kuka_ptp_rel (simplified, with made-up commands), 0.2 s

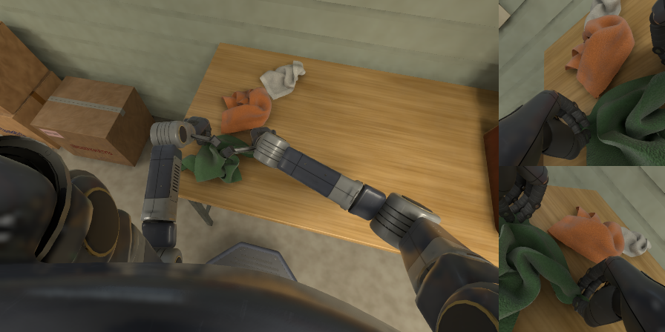R joints 7 38 -81 77 7 -62 57, 467 84 821, 1 0 -100, 94 34 1, 3, tips 17 42 122, 21 61 126, 4 58 125, -12 54 122, -27 56 109. L joints 25 -1 -11 97 9 -59 -14, 460 266 822, 1 -1 -100, -100 -4 -1, 0, tips 17 -44 122, 22 -60 125, 4 -55 124, -13 -53 121, -27 -56 109. Torso joints 656. Base. Head 14 64. Camera 93 16 1496, 42 11 -90, 25 -97 0

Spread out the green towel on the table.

R: PTP_REL {A1 1.73, A2 -0.60, A3 -0.50, A4 3.66, A5 -1.51, A6 -1.93, A7 -0.03}
R: GRIP(0.0)
R: SET_little({little_x -0.1, little_y -1.0, little_z 0.0})
L: PTP_REL {A1 0.15, A2 -1.32, A3 0.31, A4 3.28, A5 0.11, A6 -0.68, A7 -0.47}
L: SET_thumb({thumb_x 0.2, thumb_y -1.3, thumb_z -0.4})
L: SET_index({index_x -0.4, index_y 1.4, index_z -0.1})
